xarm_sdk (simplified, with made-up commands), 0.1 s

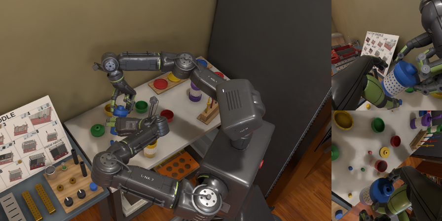R 530 -49 1090, -24 62 -75, -31 -78 -54, 60, tips 26 9 124, 21 85 125, 4 81 125, -10 43 56, -22 42 51. L 507 -2 1064, 55 -31 -77, -74 -62 -28, 85, tips 15 2 124, 24 -98 125, 6 -98 125, -10 -42 62, -22 -40 55. Base. Camera -28 694 2148, 28 -60 -75, -88 -48 5
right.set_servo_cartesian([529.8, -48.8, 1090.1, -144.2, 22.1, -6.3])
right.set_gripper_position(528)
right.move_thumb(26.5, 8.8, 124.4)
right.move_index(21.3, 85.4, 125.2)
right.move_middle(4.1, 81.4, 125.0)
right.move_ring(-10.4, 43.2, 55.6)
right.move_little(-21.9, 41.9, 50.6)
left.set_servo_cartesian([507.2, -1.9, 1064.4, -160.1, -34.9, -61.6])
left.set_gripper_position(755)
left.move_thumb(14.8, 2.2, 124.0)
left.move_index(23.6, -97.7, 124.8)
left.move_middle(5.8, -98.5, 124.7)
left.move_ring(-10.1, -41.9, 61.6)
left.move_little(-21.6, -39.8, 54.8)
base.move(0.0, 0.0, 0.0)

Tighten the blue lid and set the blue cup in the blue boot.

right.set_servo_cartesian([526.2, -84.7, 1084.8, -145.6, 20.6, -5.8])
right.set_gripper_position(401)
right.move_thumb(18.5, 47.8, 115.4)
right.move_index(21.4, 61.3, 122.3)
right.move_middle(5.5, 65.0, 121.7)
right.move_ring(-10.6, 43.5, 55.4)
right.move_little(-21.5, 41.9, 50.5)
left.set_servo_cartesian([492.3, 8.8, 1086.3, -159.6, -34.9, -63.5])
left.set_gripper_position(726)
left.move_thumb(14.9, 1.7, 124.0)
left.move_index(23.6, -94.7, 124.8)
left.move_middle(5.8, -94.5, 124.7)
left.move_ring(-10.0, -41.9, 63.6)
left.move_little(-20.6, -37.8, 57.8)
